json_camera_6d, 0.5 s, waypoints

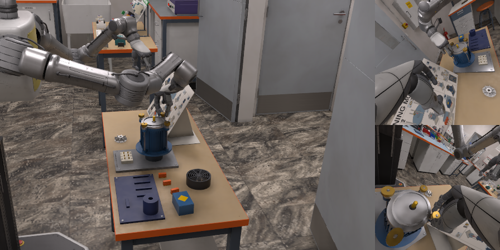R -106 -53 1875, -3 91 42, -78 -28 55, 14, tips 16 35 134, 27 65 135, 6 66 134, -11 43 65. L -223 -257 2054, -4 90 43, -78 -30 55, 18, tips 16 -27 122, 17 -75 123, 7 -47 80, -11 -43 71. Base. Camera 963, 4 -90 -43
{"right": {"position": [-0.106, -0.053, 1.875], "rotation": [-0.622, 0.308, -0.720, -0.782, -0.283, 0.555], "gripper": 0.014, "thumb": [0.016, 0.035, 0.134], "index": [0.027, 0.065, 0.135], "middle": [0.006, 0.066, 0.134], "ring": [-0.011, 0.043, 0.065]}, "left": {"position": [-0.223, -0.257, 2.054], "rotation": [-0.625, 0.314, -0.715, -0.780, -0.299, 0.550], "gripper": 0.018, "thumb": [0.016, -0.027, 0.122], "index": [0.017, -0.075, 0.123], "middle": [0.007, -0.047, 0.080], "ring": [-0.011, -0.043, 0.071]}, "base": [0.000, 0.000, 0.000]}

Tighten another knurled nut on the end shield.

{"right": {"position": [-0.107, -0.055, 1.874], "rotation": [-0.971, 0.066, -0.228, -0.234, -0.422, 0.876], "gripper": 0.000, "thumb": [0.018, 0.051, 0.129], "index": [0.024, 0.057, 0.132], "middle": [0.006, 0.060, 0.132], "ring": [-0.011, 0.045, 0.062]}, "left": {"position": [-0.224, -0.257, 2.054], "rotation": [-0.624, 0.315, -0.715, -0.780, -0.299, 0.550], "gripper": 0.018, "thumb": [0.015, -0.027, 0.122], "index": [0.017, -0.075, 0.123], "middle": [0.007, -0.047, 0.080], "ring": [-0.011, -0.043, 0.071]}, "base": [0.000, 0.000, 0.000]}
